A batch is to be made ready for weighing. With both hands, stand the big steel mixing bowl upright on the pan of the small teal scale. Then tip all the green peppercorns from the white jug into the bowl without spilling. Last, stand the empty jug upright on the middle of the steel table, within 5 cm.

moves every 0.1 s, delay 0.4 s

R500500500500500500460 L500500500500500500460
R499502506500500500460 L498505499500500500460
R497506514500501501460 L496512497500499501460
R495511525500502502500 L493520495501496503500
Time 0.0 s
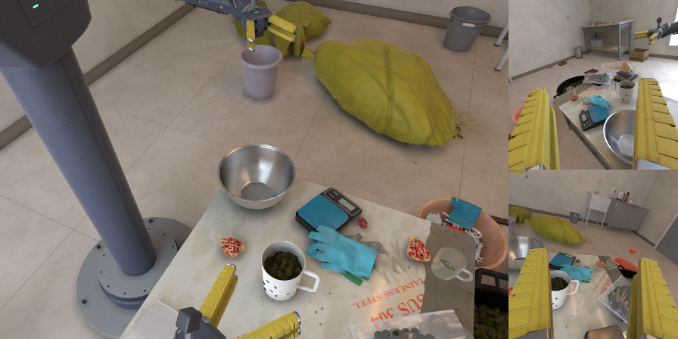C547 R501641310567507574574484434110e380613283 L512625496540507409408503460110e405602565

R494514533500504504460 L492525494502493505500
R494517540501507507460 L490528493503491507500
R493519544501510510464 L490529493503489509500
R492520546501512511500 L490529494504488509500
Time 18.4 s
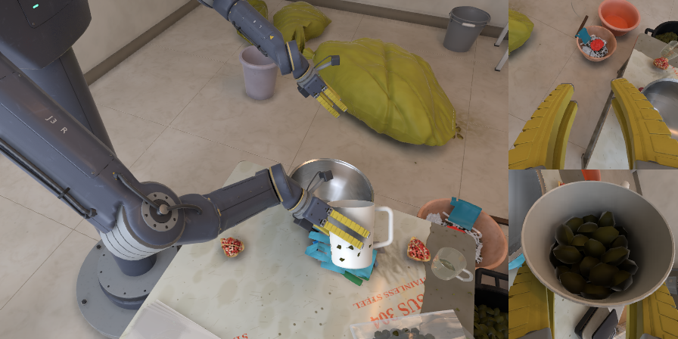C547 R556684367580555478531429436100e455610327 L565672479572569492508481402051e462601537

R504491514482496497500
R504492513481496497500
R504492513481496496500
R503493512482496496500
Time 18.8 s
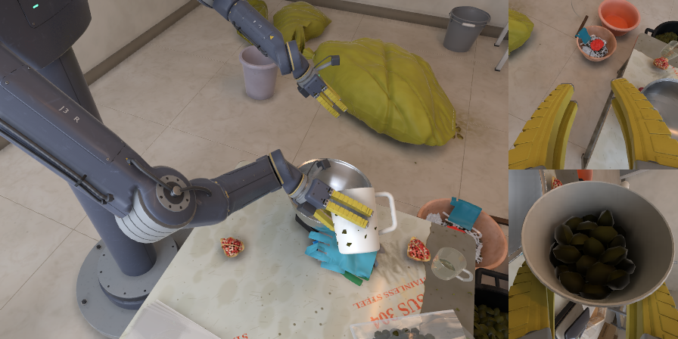C547 R559679373583546469532414460100e459610335 L565672479572569492508481402051e462601537

R502493512482495496500
R502490512482496496500
R502489513483496496500
R502489513484496496500
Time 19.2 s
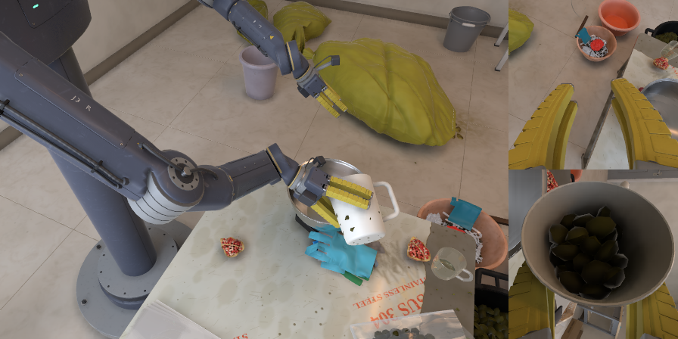C547 R561676379588531463529405489100e461611345 L565672479572569492508481402051e462601537

R501489512485496495500
R500490513486497495500
R500490513486497495500
R500491513486497496500
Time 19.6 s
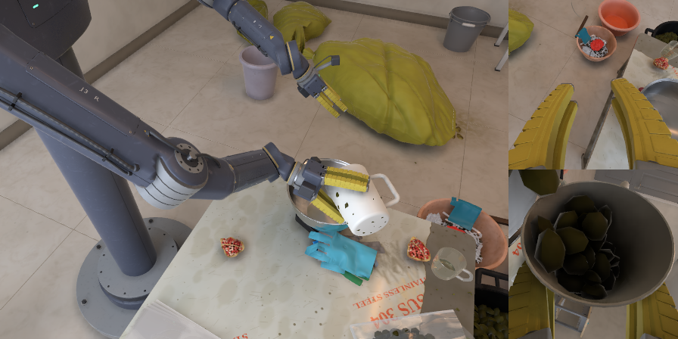C547 R561672383591518463524404512100e461611352 L565672479572569492508481402051e462601537

R499492512486497496500
R498493513487496495500
R498493513487496495500
R498494513487497495500
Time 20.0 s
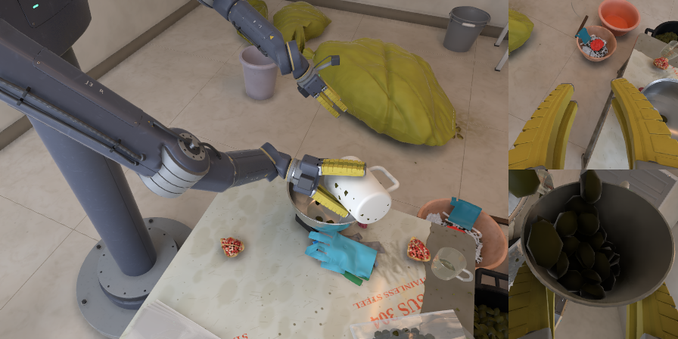C547 R562668389594503465516408535100e461612359 L565672479572569492508481402051e462601537

R498494513487497495500
R497495512488497495500
R497496512489497495500
R498498508493499497500
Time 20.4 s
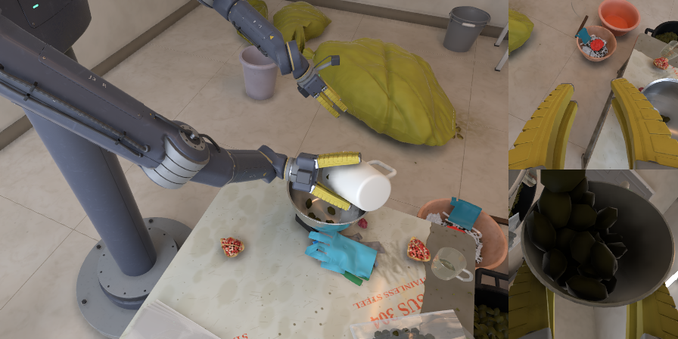C547 R561665394595492470508414551100e460613365 L565672479572569492508481402051e462601537

R499499503497500499500
hold
hold
hold
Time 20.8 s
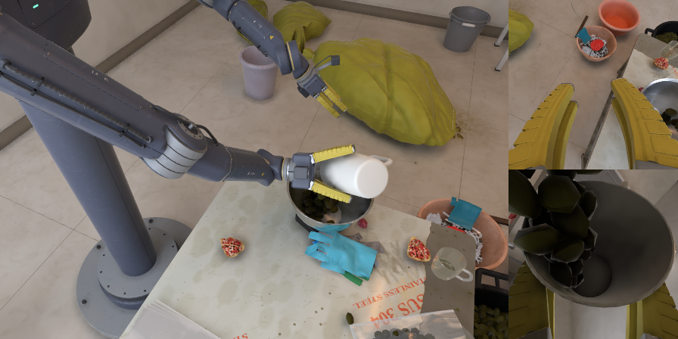C547 R560664399595481476501423564100e458614372 L565672479572569492508481402051e462601537

hold
hold
hold
hold
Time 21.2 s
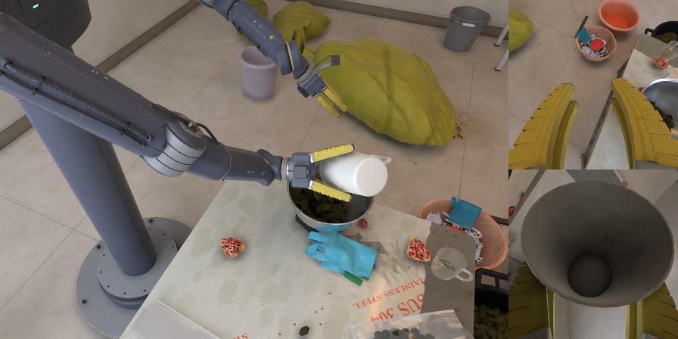C547 R560664399595481476501423564100e458614372 L565672479572569492508481402051e462601537

hold
hold
hold
R498500498504501502500
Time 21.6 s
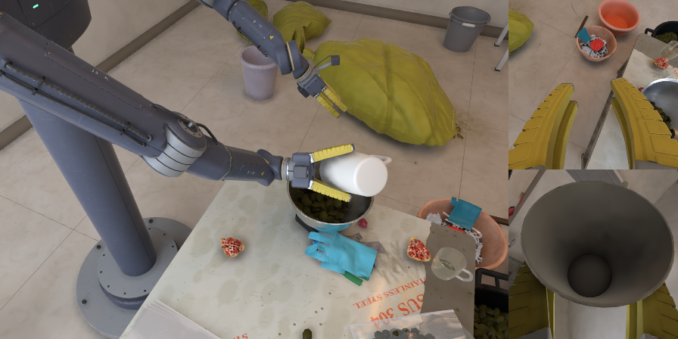C547 R560664399595481476501423564100e458614372 L565672479572569492508481402051e462601537

R496501495509502504500
R493501489514504505500e506497473
R489501486516505505500
R485502483517505506500
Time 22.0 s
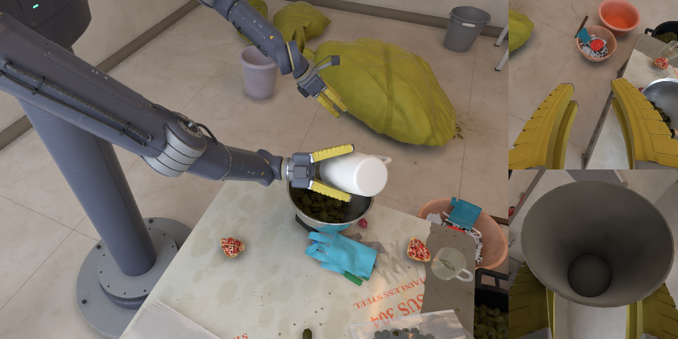C547 R559664398595484474504421561100e458614370 L565672479572569492508481402051e462601537

R483504481518505506500
R483505481518505505500
R482507482517505504500
R482509482517505504500
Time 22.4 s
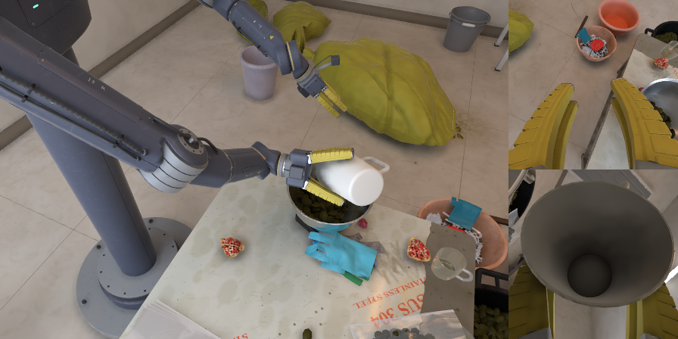C547 R554665392594500466515410540100e460613357 L565672479572569492508481402051e462601537

R482511483518505504500
R482512484518505504500
R481514486518505504500
R482515487518505504500
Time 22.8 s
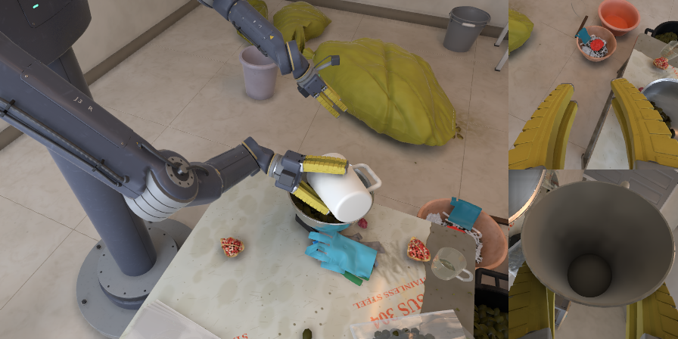C547 R547667385591514462522404518100e455616344 L565672479572569492508481402051e462601537

R483517488518505503500
R484518490518505503500
R484520491518505503500
R484520492519506502500
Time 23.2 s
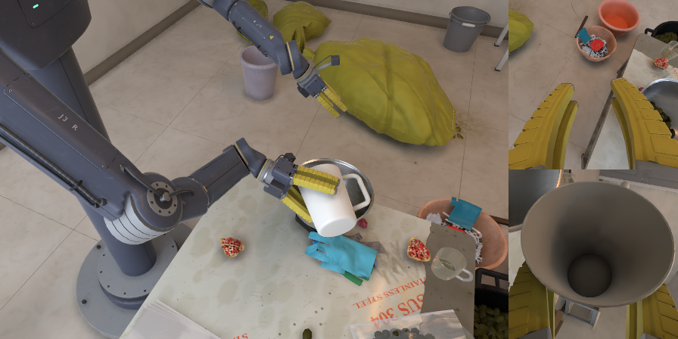C547 R540673379587530461529405490100e449619335 L565672479572569492508481402051e462601537

R484522493519505502500
R486522495518505501500
R487523495518505501500e490502489
R486523497519505501500
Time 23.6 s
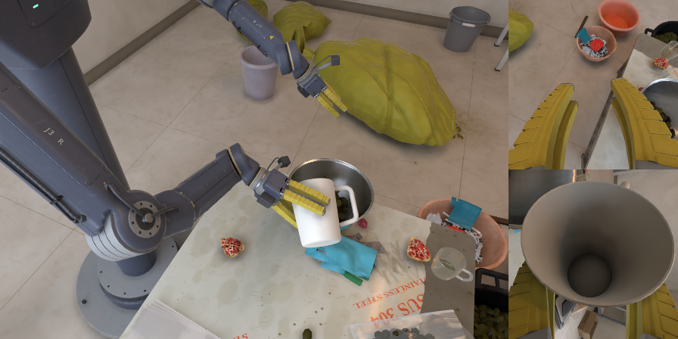C547 R532682375582545465530414459100e443621329 L565672479572569492508481402051e462601537

R487523496519505501500
R487524496519505501500
R488524497518504500500
R488524497518504499500
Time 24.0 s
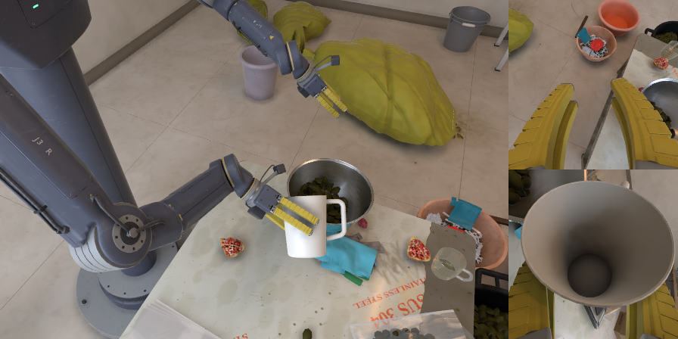C547 R527691373579554472528426438100e438623324 L565672479572569492508481402051e462601537

R489524497519505499500
R490524497519505499500
R490525497519505499500
R490525497518505498500
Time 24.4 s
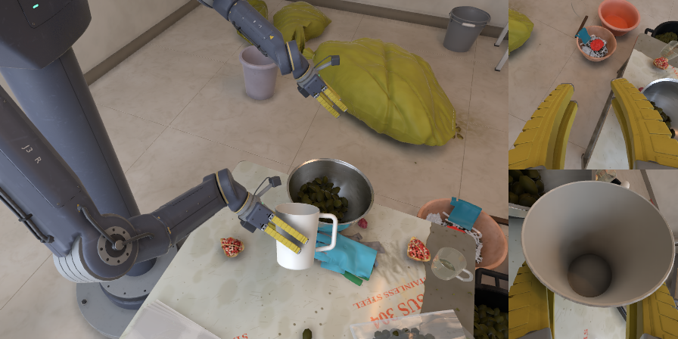C547 R521702372578561483522449417100e432625321 L565672479572569492508481402051e462601537

R491524497518505498500
R493523498517504498500
R495521498515504497500
R495518499512503498500
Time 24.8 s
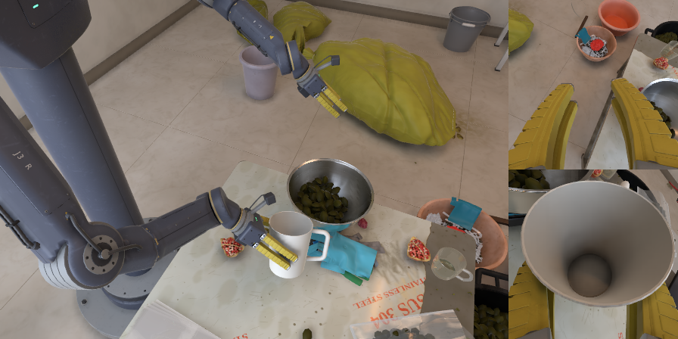C547 R518713371578562494514473405100e426627319 L565672479572569492508481402051e462601537

R496514500510502498500
R498511500508502499500
R498509500506502499500
R499507499
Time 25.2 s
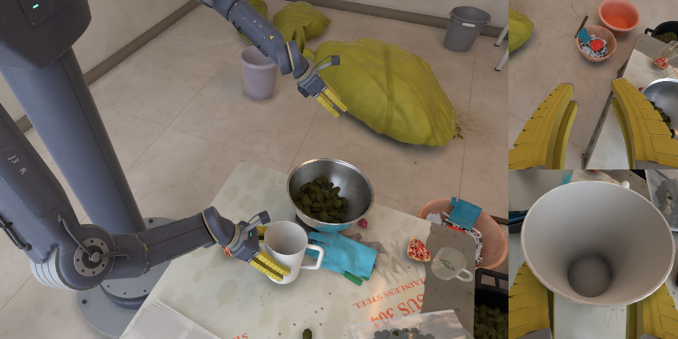C547 R516721370580560502509491401100e422630321 L565672479572569492508481402051e462601537

R498507499
hold
hold
R500500500
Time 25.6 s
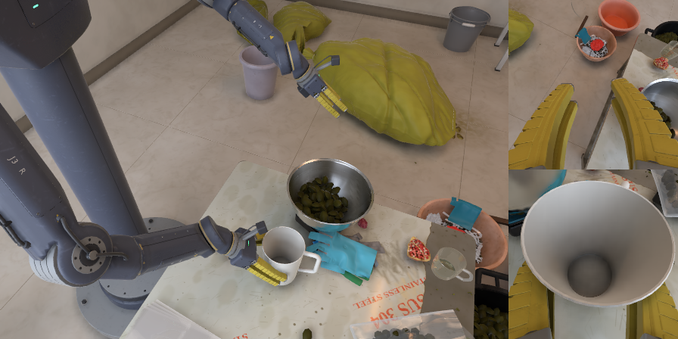C547 R515725370581559505507500400100e420631324 L565672479572569492508481402051e462601537

hold
R500500500500500500510
hold
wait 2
R499500500
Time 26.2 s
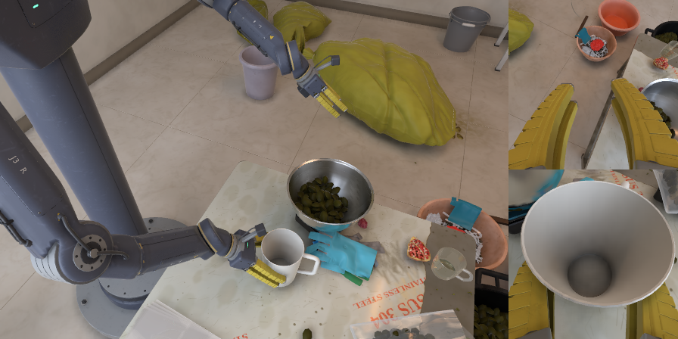C547 R515726370581559505507500400100e420632325 L565672479572569492508481402051e462601537

R495498500
R488495499
R479491498
R470487497
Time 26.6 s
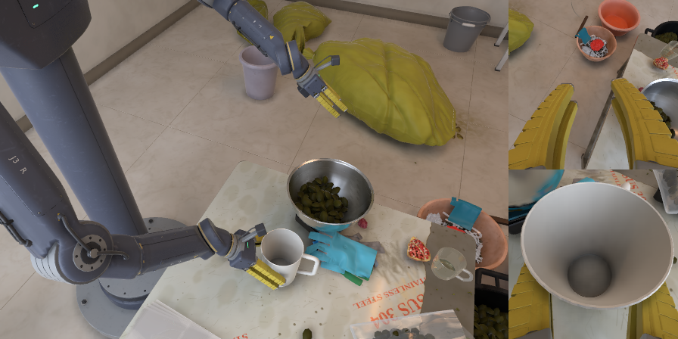C547 R514726370581559505507500400110e420632325 L565672479572569492508481402051e462601537

R460482494
R455479488501501500500
R460481475501504502500
R472485461500507504500e478484464
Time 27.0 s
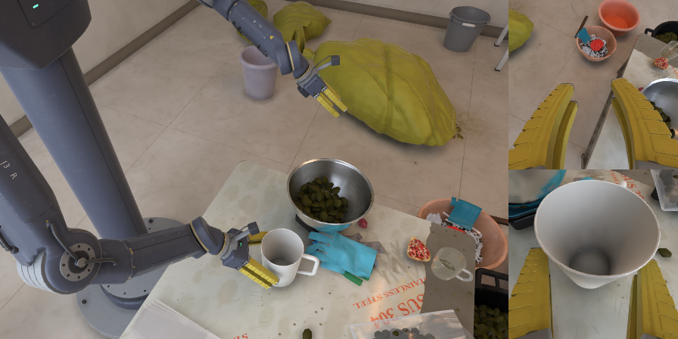C547 R504721369580559505507500400110e413631318 L565672479572569492508481402051e462601537

R488491450500508505500
R502496445501509506500
R517502447501509506500
R528505452500508506500
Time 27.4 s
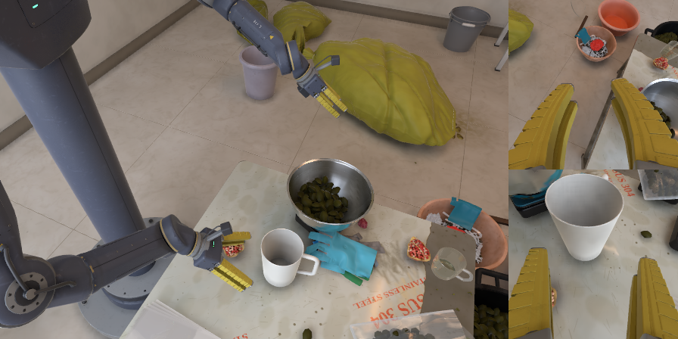C547 R490714359579562501501500400110e401627304 L565672479572569492508480402051e462601537

R538510463500508506500
R545512473500508506500
R545513483501508505500
R540511487500507505500
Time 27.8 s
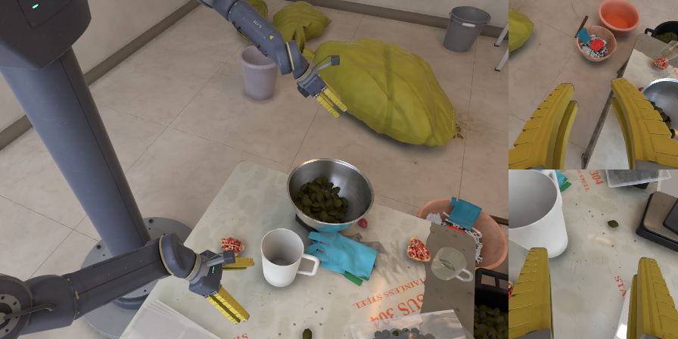C547 R496715338573568493489501401110e404621295 L565672479572569492508481402051e462601537

R532509491
R524506494500502502500
R512504497
hold
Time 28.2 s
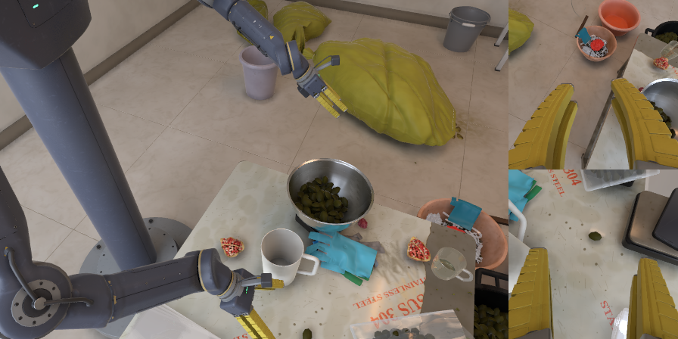C547 R514720329566573486478501402110e419620302 L565672479572569492508481402051e462601537

hold
hold
R508501503500498500460
R517503506501496499460
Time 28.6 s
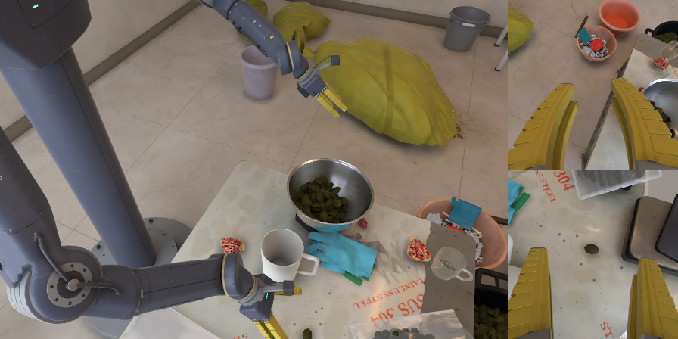C547 R520722327565575485477500403110e425620305 L565672478572569492508481402051e462601537

R526504509503493499460
R529506511504491500500
R533506512505490500500
R533506511505491499500
R528508507503493499500
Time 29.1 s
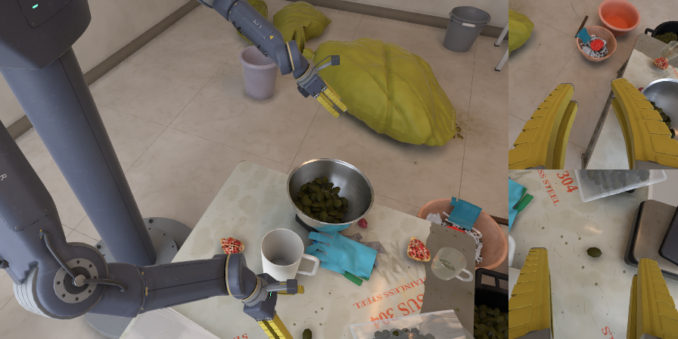C547 R525722329566574488480501402110e430620309 L565672479572569492508481402051e462601537

R522511505502495500460
R511513503501498500468
R500516501
R493515500
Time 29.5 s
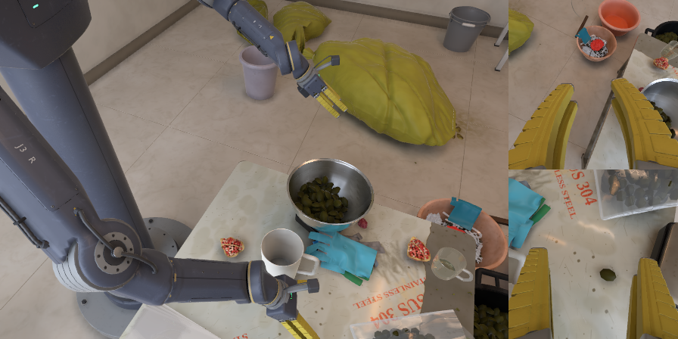C547 R539726334568574503495508400098e442619321 L565672479572569492508481402051e462601537

R490514502
R491509501
R491508503
R495504500
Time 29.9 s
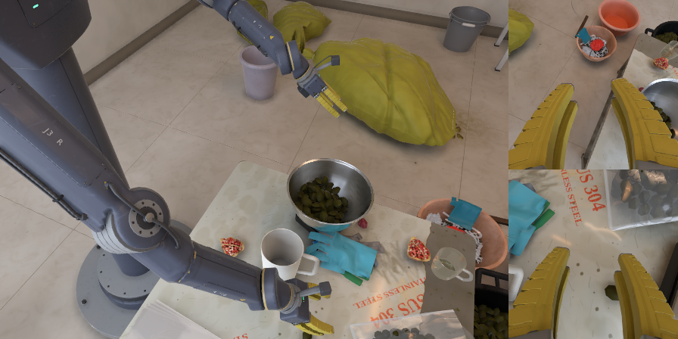C547 R541731335567574505497510401066e446622338 L565672479572569492508481402051e462601537

R497503501
R497502500
R495502500
R493501501
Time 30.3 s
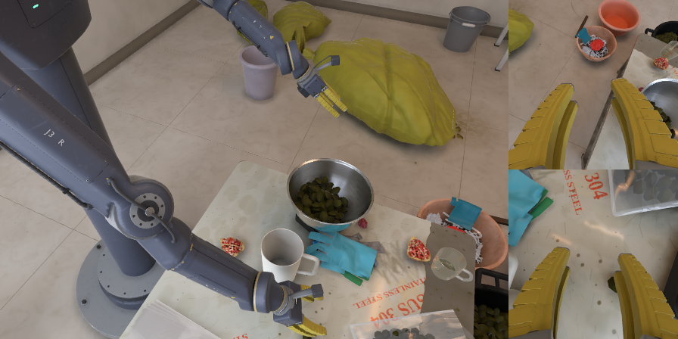C547 R538735335567574505497510401066e446623342 L565672479572569492508481402051e462601537

R490501502
R489501502
R487501502
R487500501
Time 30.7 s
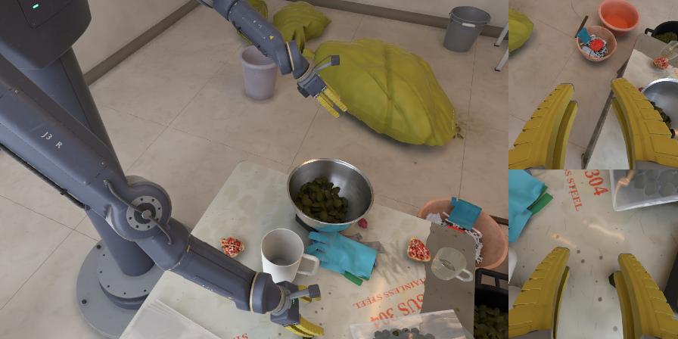C547 R536735336567574505497509400066e442625338 L565672479572569492508481402051e462601537

R487499502
R489500502
R491499501
R496495500
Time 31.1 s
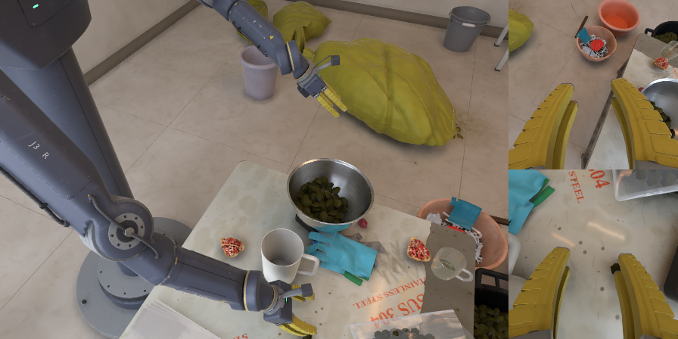C547 R531736336567574504496509400066e435626330 L565672479572569492508481402051e462601537

R498491499e500493481
R499488495499503502500e505487476
R496489490498506505500e507485475
R493494484497509508500
